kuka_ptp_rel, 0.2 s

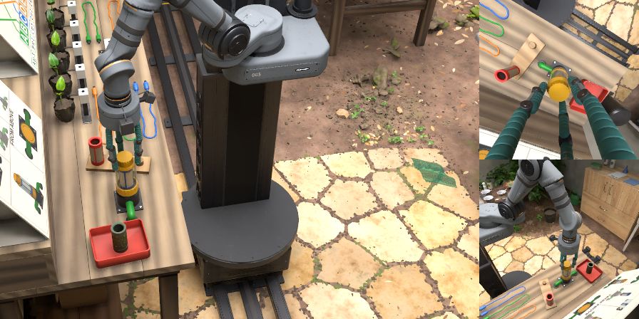R joints 49 15 31 120 -9 34 -52, 298 -406 169, -1 1 -100, 35 94 1, 53. Torso joints 784. Base. Camera 1630 -483 1494, -68 20 -71, 23 97 5

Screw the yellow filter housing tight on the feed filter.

PTP_REL {A1 3.38, A2 -4.97, A3 -0.18, A4 0.38, A5 0.05, A6 -0.13, A7 -22.28}
